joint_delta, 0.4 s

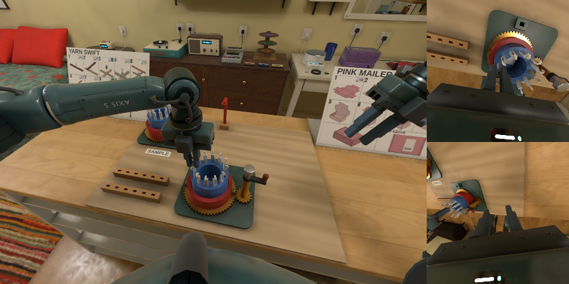R joints 125 84 -112 106 -64 90 38, 385 -367 245, 5 38 -92, -24 -89 -38, 34. L joints 91 19 -90 98 -89 89 -118, 427 14 148, -1 -3 -100, -29 -96 3, 9. Torso joints 396. Base. Head -6 43. Camera 111 -8 509, 73 -7 -68, -10 -100 0

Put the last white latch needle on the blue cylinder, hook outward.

R500499500498501500500500 L487500491499487488499491 B500500500 E501500
